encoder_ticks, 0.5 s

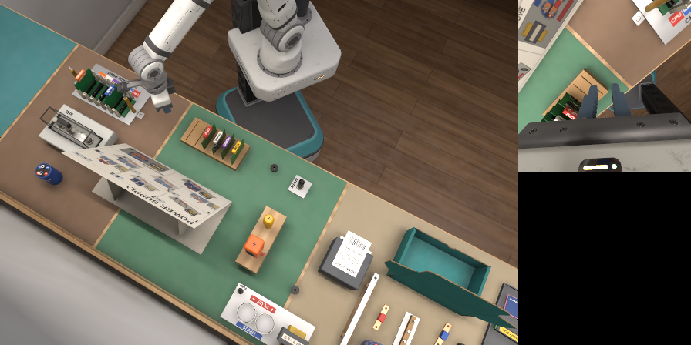R joints 78 12 112 1 55 16, 154 -440 984, 1 -1 -100, -100 8 -1, 21. Torso joints 431. Base. Camera 797 -416 2080, -28 13 -95, 41 91 0
2937,2186,3324,2054,2676,2231,21,431,0,0,2048

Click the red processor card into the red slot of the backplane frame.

2762,2137,3418,2056,2635,1952,21,431,0,0,2048
